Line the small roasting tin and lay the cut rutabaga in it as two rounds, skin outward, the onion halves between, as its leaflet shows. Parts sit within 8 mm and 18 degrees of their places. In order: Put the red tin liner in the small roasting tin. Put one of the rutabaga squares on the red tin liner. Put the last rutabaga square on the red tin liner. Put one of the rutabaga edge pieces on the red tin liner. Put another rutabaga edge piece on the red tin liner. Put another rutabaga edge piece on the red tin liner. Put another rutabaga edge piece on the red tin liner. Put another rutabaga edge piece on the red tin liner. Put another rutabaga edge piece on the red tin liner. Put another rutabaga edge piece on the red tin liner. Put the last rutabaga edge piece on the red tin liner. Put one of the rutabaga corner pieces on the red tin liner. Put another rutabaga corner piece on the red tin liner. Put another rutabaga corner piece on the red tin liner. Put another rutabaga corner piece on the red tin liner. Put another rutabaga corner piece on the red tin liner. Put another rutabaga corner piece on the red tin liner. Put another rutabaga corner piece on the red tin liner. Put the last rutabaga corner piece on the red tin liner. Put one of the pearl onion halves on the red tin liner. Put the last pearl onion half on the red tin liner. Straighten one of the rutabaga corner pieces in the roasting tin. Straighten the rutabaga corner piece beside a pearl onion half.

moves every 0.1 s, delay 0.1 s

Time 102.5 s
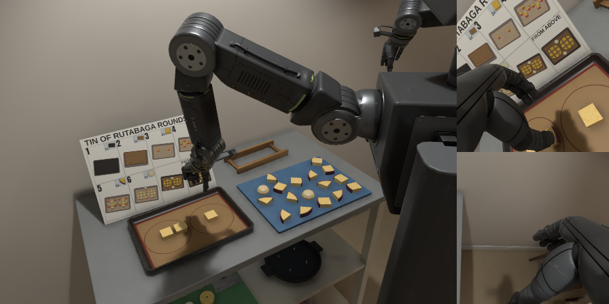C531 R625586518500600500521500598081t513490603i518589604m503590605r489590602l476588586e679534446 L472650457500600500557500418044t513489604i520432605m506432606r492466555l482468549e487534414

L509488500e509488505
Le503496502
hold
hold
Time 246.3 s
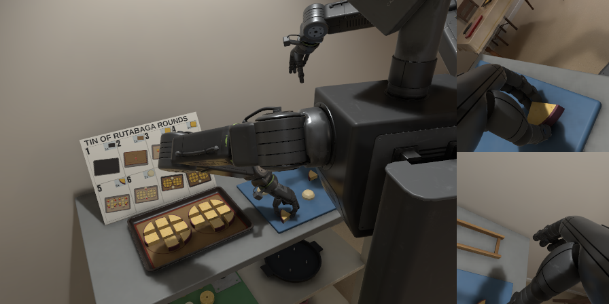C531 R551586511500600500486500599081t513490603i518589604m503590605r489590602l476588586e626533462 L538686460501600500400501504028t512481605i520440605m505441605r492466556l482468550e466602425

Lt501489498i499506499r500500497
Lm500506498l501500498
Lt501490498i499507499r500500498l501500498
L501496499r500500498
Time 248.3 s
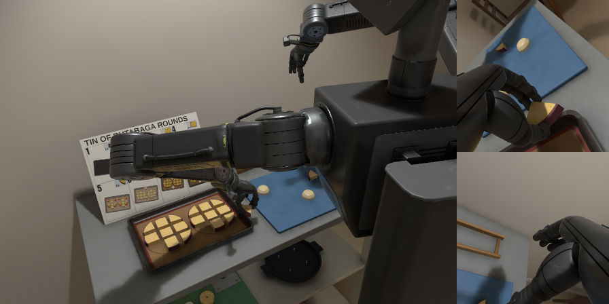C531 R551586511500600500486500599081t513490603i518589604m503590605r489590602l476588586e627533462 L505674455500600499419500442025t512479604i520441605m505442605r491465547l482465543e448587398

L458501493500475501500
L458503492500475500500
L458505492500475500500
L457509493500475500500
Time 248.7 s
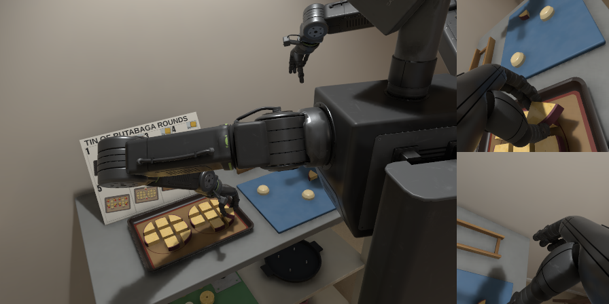C531 R551586511500600500486500599081t513490603i518589604m503590605r489590602l476588586e627533462 L491674453500600499438500421025t512479604i520441605m505442605r491465547l482465543e446584388

L458513493500476501500
L461514493500477501500
L467513494500481501500
L476509495500486500500
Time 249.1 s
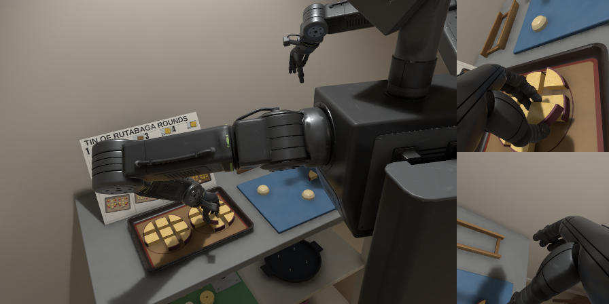C531 R551586511500600500486500599081t513490603i518589604m503590605r489590602l476588586e627533462 L477679451500600499462499408025t512479604i520441605m505442605r491465547l482465543e445583382

L487505497500492500500
hold
hold
hold
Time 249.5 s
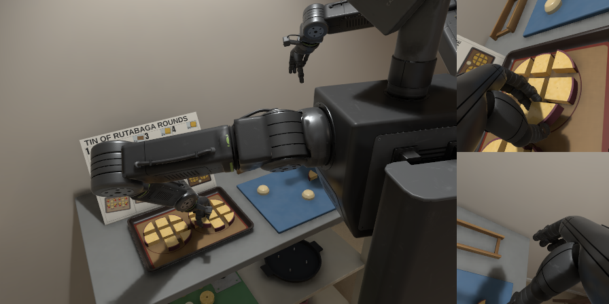C531 R551586511500600500486500599081t513490603i518589604m503590605r489590602l476588586e627533462 L472681450500600499471499404025t512479604i520441605m505442605r491465547l482465543e445583381

hold
L503504499501500501500
L504508499502500501500
L504512499
L503513499
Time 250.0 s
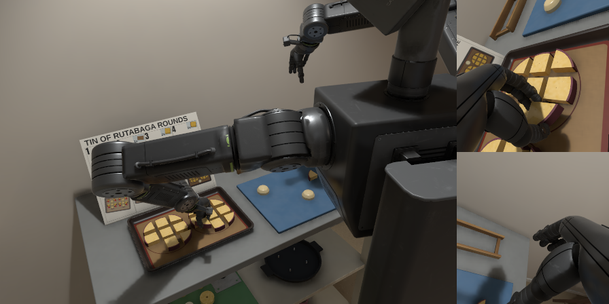C531 R551586511500600500486500599081t513490603i518589604m503590605r489590602l476588586e627533462 L472682451500600500471500404025t512479604i520441605m505442605r491465547l482465543e445584381

L502514499
L502513499
L501509498
L502505498
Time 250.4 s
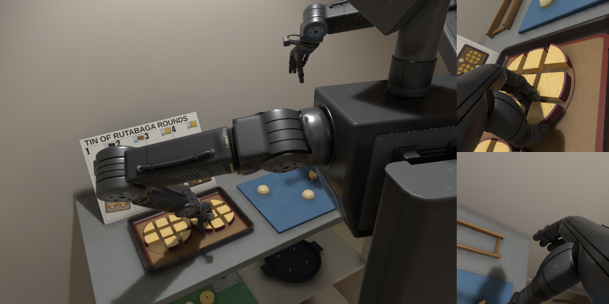C531 R551586511500600500486500599081t513490603i518589604m503590605r489590602l476588586e627533462 L472686451500600500471500404025t512479604i520441605m505442605r491465547l482465543e446587382

hold
hold
hold
hold
L501499499t501493499i500504499m500504499r500499500
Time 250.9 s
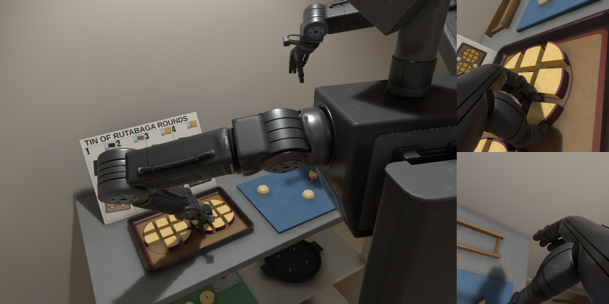C531 R551586511500600500486500599081t513490603i518589604m503590605r489590602l476588586e627533462 L473688450500600501471500404025t512479604i520441605m505442605r491465547l482465543e446589382

Lt500498500i500501500m500501500r500499500
L501498499t500501500i500499500m500499500r500501500
L501498499t500501500i500498500m500498500r500501500
L501494499t500501500i500498500m500498500
L501489499
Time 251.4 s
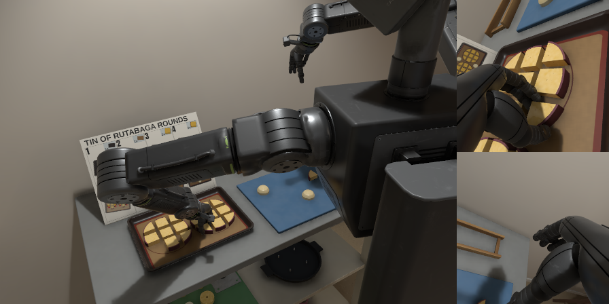C531 R551586511500600500486500599081t513490603i518589604m503590605r489590602l476588586e627533462 L472688450499600500471500404028t512481604i520440605m505441605r492465548l482465543e446588382

L501485499m500499500
L501483499
L501478499t500501500m500499500r500500502l500502502
L502474499r500501503l500501503
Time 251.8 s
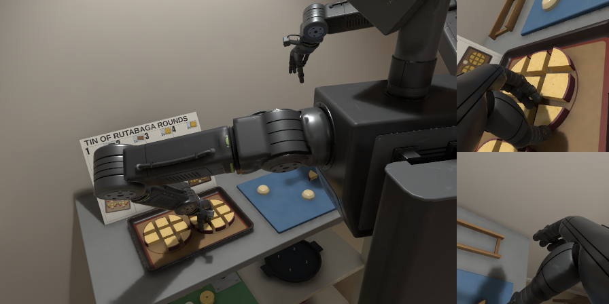C531 R551586511500600500486500599081t513490603i518589604m503590605r489590602l476588586e627533462 L472683451499600501471500404030t512482604i520439606m505439605r492465548l482465543e446585381

L502471498t501501500l500502504
L502473498r500501505
L502480498l500500501
Ll501500501
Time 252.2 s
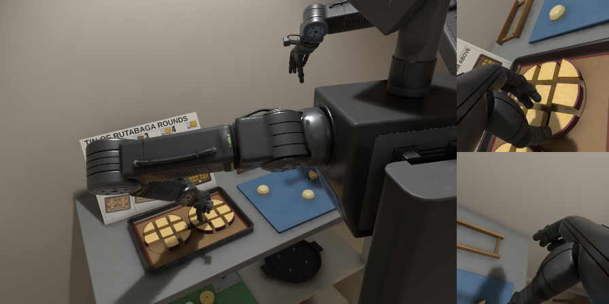C531 R551586511500600500486500599081t513490603i518589604m503590605r489590602l476588586e627533462 L472674450499600501471500404031t513483604i520439606m505439605r492467552l482467547e445580378

Lr500500502l501500501
hold
Ll500500501
Ll500500501
Ll500500502 B500496500
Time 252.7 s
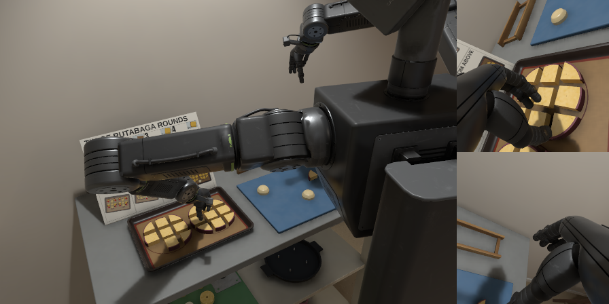C531 R551586511500600500486500599081t513490603i518589604m503590605r489590602l476588586e627533462 L473672450499600500471500404031t513483604i520439606m505439605r492467555l482467548e445579377

B501485500
B501470500
B501456500
B502446500
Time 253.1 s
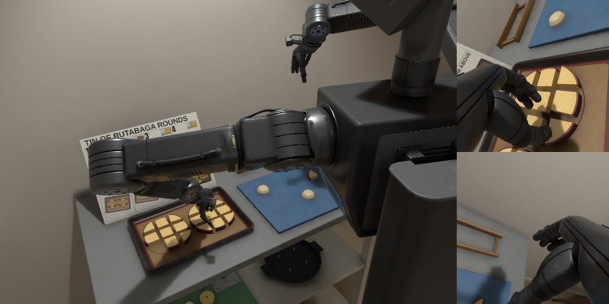C531 R555586511501600500486500599081t513490603i518589604m503590605r489590602l476588586e633533463 L477673451500600501471501404031t513483604i520439606m505439605r492467555l482467550e451579378

B503441501
B502442501
B502449500
B501459500
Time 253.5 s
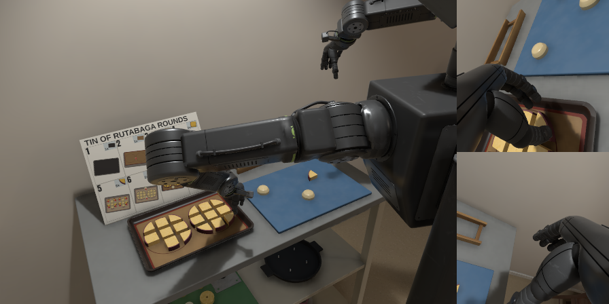C531 R581586516500600500486500599081t513490603i518589604m503590605r489590602l476588586e656533467 L502672456499600500471500404031t513483604i520439606m505439605r492467555l482467550e474579382

L496501498 B501473500
hold
hold
hold
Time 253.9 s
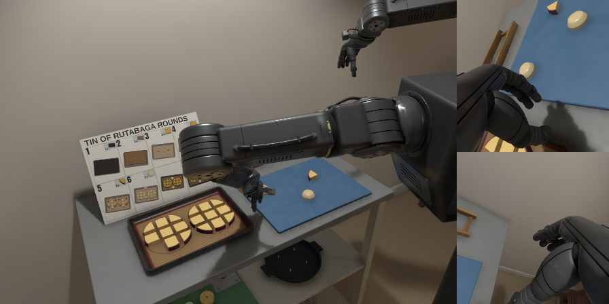C531 R593586518500600500486500599081t513490603i518589604m503590605r489590602l476588586e667533469 L514672458499600500471500404031t513483604i520439606m505439605r492467555l482467550e486579384

hold
hold
hold
L512499508500498500500t500503500i500497500m500497500
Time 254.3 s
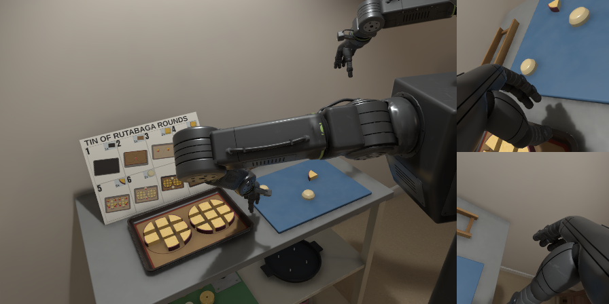C531 R590586518501600500486500599081t513490603i518589604m503590605r489590602l476588586e667533469 L512673457500600501471500404031t513483604i520439606m505439605r492467555l482467550e485579384

L520501517500495500500t500507500i500493500m500493500
L532502530500492500500t500507500i500493500
R499500499 L542502540500490500500
L550500547500488500500
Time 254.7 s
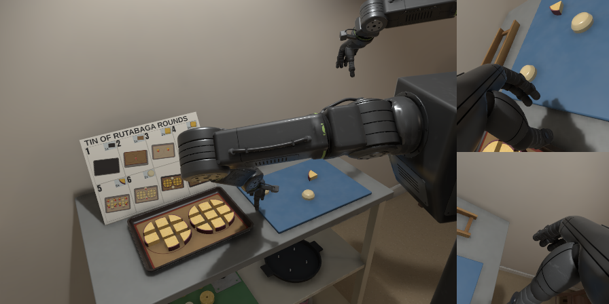C531 R592586518500600500486500599081t513490603i518589604m503590605r489590602l476588586e667533469 L516673461500600500474500403040t513487604i520434606m505434606r492467555l482467550e486582388

L555499550500488500500
L556498550500487500500
L555498550501487500500
L554499550501487500500e532535557
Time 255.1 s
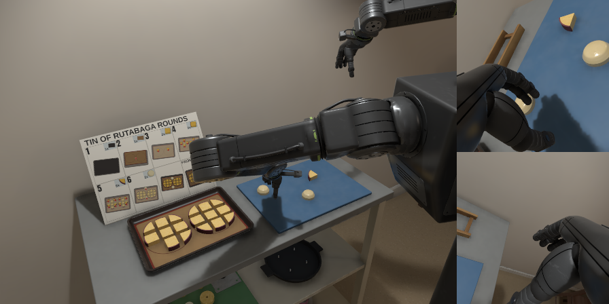C531 R591586518500600500486500599081t513490603i518589604m503590605r489590602l476588586e667533469 L532673476500600499487499401046t513490604i520431606m505432605r492467555l482467550e490594403

L554500550501488500500
L555501550501488501500
L555503550500488501500
L555505549500488501500
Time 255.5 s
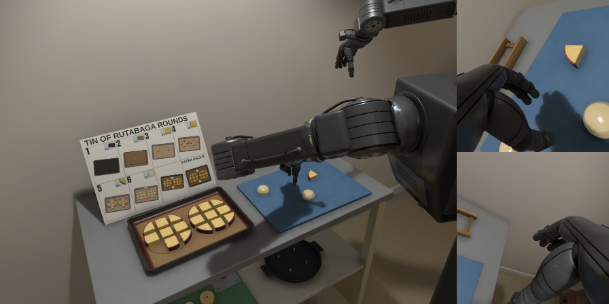C531 R591586518500600500486500599081t513490603i518589604m503590605r489590602l476588586e667533469 L551674495500600499503499400046t513490604i520431606m505432605r492467555l482467550e501606421

L553506547501488500500e558520549
L546507540501490500500
L536506532501492500500
L522504520501495501500
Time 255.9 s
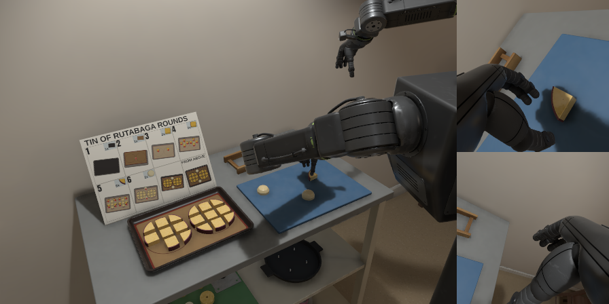C531 R591586518500600500486500599081t513490603i518589604m503590605r489590602l476588586e667533469 L568676511500600499517499401046t513490604i520431606m505432605r492467555l482467550e518613437

L511502509
hold
hold
hold
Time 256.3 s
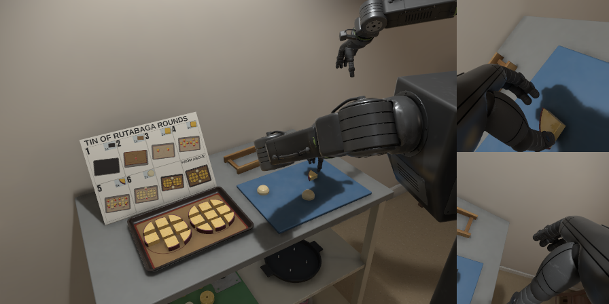C531 R591586518500600500486500599081t513490603i518589604m503590605r489590602l476588586e667533469 L574677517499600500521500402046t513490604i520431606m505432605r492467555l482467550e526615442

hold
hold
L500499499
L499499499
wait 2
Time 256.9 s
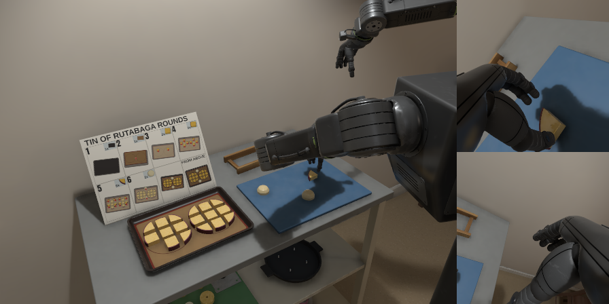C531 R591586518500600500486500599081t513490603i518589604m503590605r489590602l476588586e667533469 L574677516499600500521500402046t513490604i520431606m505432605r492467555l482467550e526615442

L500500499
hold
hold
L498509499
L497519500500500499500
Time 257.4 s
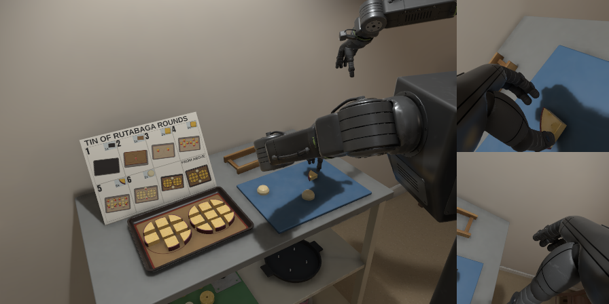C531 R591586518500600500486500599081t513490603i518589604m503590605r489590602l476588586e667533469 L574677517499600500521500402046t513490604i520431606m505432605r492467555l482467550e526615441

L497525500
L498524500
L499516499
hold
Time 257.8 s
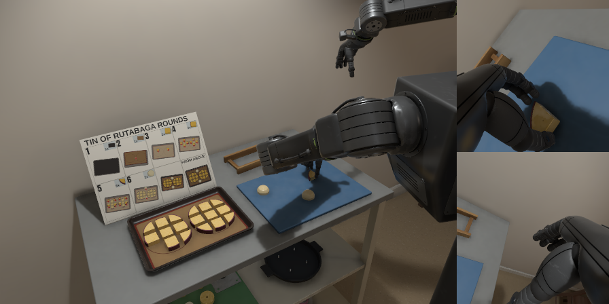C531 R591586518500600500486500599081t513490603i518589604m503590605r489590602l476588586e667533469 L572685517500600500521499402046t513490604i520431606m505432605r492467555l482467550e528617441

hold
hold
hold
Lt500493500i500506500m500506500
Lt500488500i500511500m500511500
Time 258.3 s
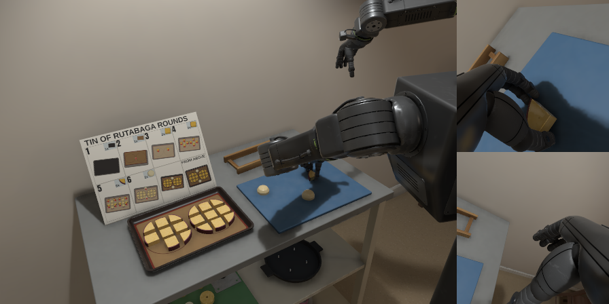C531 R591586518500600500486500599081t513490603i518589604m503590605r489590602l476588586e667533469 L572686517500600500521500402046t513490604i520432606m505432605r492467555l482467550e528618440

Lt500495500i500502500m500502500
Lt500492499i499503499m500503499r500499499l500500499
Lt501488498i499502499m500505498r500500497l500500498
Li499505499l501500498
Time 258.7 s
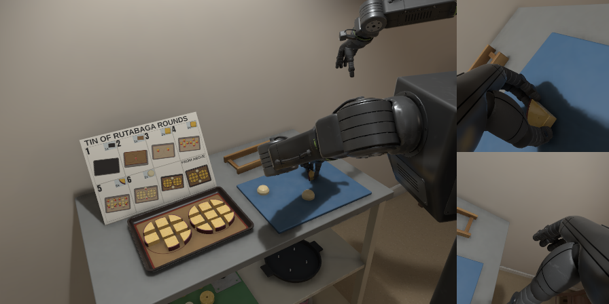C531 R591586518500600500486500599081t513490603i518589604m503590605r489590602l476588586e667533469 L572686517500600500521500402034t513483605i520437605m505436605r492466555l482467550e528618440

Lt501489498i500506499m500508498r500500498l501500498
Lt500489498m500509498r500500498l501500498
L501495499r500500498
L501489499r500500498l500500498
L500483499t500488497r500500498l500500498
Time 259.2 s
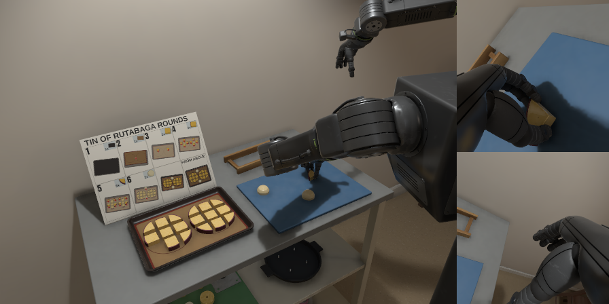C531 R591586518500600500486500599081t513490603i518589604m503590605r489590602l476588586e667533469 L572686517500600500521500402030t513482605i520440605m505437605r492466551l483467547e528618440

L500480499
L492480494500499500500i499503500r500499498l500500498e487490500
L480481486500497500500
L464484477500494500500
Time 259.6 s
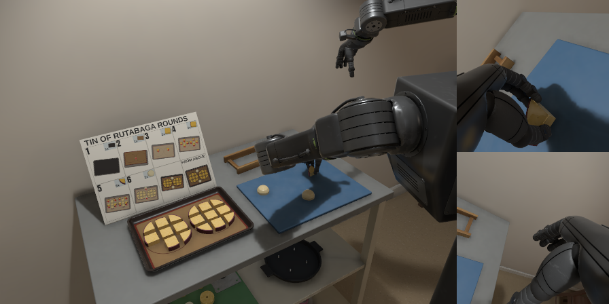C531 R591586518500600500486500599081t513490603i518589604m503590605r489590602l476588586e667533469 L572680516500600500521500402030t513481604i520440605m505437605r492466549l482467545e526616440

L451487469500491500500
L443490464500488500500r499499499l500499499
L439492462500488500500e458486463
L438494461500488501500e460482462
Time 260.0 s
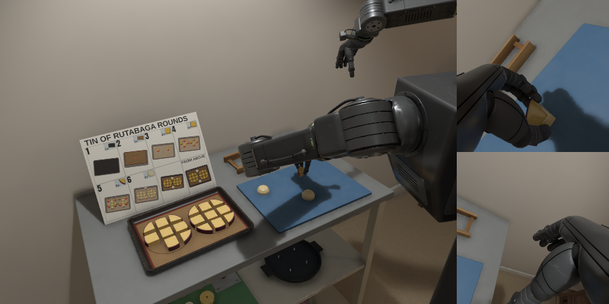C531 R591586518500600500486500599081t513490603i518589604m503590605r489590602l476588586e667533469 L558676508501600501529500404030t513481604i520440605m505437606r492465548l482467544e513613432

L438495461499489501500
L438496461499490500500
L438497461499491500500
L438497461500491500500
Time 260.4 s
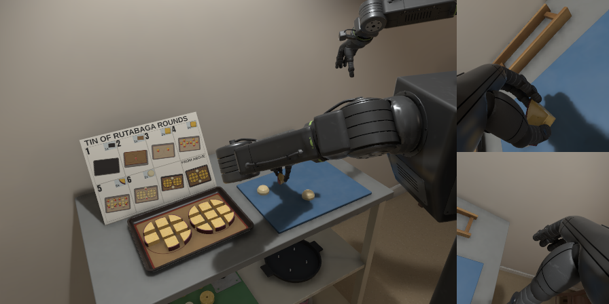C531 R591586518500600500486500599081t513490603i518589604m503590605r489590602l476588586e667533469 L538674496500600501541500409030t513481604i520440605m505437606r491465547l482466543e500607419

L439498461500488500500
L440498462500484501500
L443498464499480501500
L446499466499477501500
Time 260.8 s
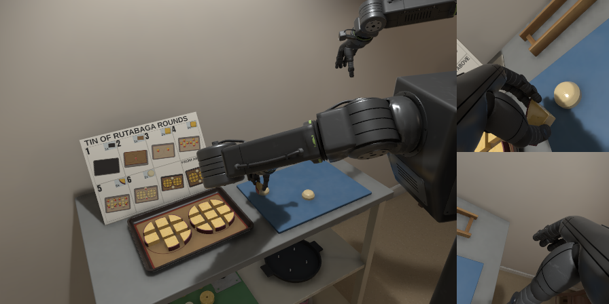C531 R591586518500600500486500599081t513490603i518589604m503590605r489590602l476588586e667533469 L517674483500600501553500415030t512481604i520440605m505437606r491465547l482466543e492599404

L449499468499476500500
L450499467500475500500
L448499467500476500500
L445499464500476501500
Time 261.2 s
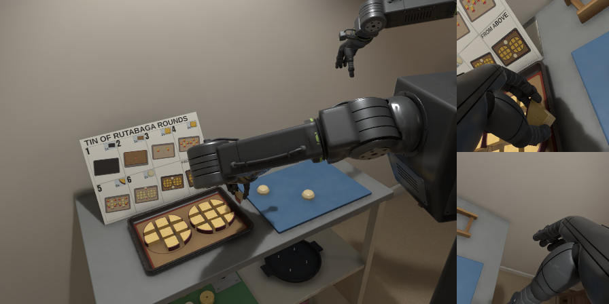C531 R591586518500600500486500599081t513490603i518589604m503590605r489590602l476588586e667533469 L499674472500600500573500432030t512481604i520440605m505437606r491465547l482466543e488593396

L442500463500478501500
L440501462500479501500
L439501462500479500500
L439502462500479500500
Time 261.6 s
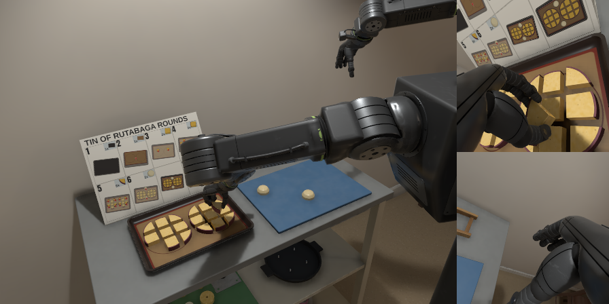C531 R591586518500600500486500599081t513490603i518589604m503590605r489590602l476588586e667533469 L480674460500600500588500453030t512481604i520440605m505437606r491465547l482466543e486586389

L440503462500478500500
L442505463500477501500
L445507464499476501500
L447509466499476501500
